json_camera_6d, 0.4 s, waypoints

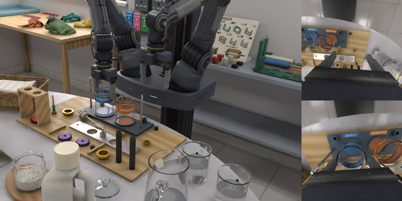R -202 -30 1362, -5 91 41, 81 27 -52, 82. L 14 -70 1177, -5 91 41, 80 27 -53, 97. Base. Camera 1385, 5 -91 -41
{"right": {"position": [-0.202, -0.030, 1.362], "rotation": [0.587, -0.303, 0.750, 0.808, 0.272, -0.522], "gripper": 0.082}, "left": {"position": [0.014, -0.070, 1.177], "rotation": [0.592, -0.303, 0.747, 0.805, 0.275, -0.526], "gripper": 0.097}, "base": [0.000, 0.000, 0.000]}

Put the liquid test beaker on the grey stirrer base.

{"right": {"position": [-0.203, -0.021, 1.367], "rotation": [0.588, -0.303, 0.750, 0.807, 0.271, -0.524], "gripper": 0.072}, "left": {"position": [0.014, -0.070, 1.177], "rotation": [0.592, -0.303, 0.747, 0.805, 0.274, -0.526], "gripper": 0.097}, "base": [0.000, 0.000, 0.000]}
